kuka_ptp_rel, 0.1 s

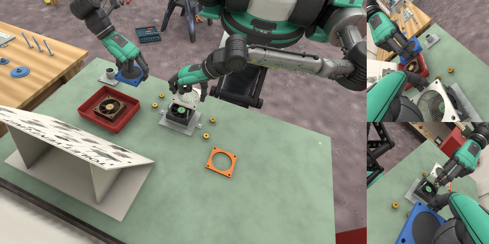R joints 79 90 -67 99 127 -84 -76, 406 -386 970, 1 0 -100, 9 100 0, 79, tips 14 1 124, 24 94 126, 7 94 125, -10 43 56, -22 42 51. L joints 97 9 -86 86 101 -59 -22, 425 -176 961, 0 1 -100, 9 100 1, 79, tips 15 -2 125, 24 -96 126, 6 -95 125, -10 -42 56, -22 -41 51. Torso joints 224. Camera 878 -85 1421, -59 -13 -80, -30 95 7

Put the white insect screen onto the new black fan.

R: GRIP(63.9)
L: PTP_REL {A1 0.03, A2 -0.51, A3 0.06, A4 -0.43, A5 -0.08, A6 -0.05, A7 0.11}
L: GRIP(64.3)
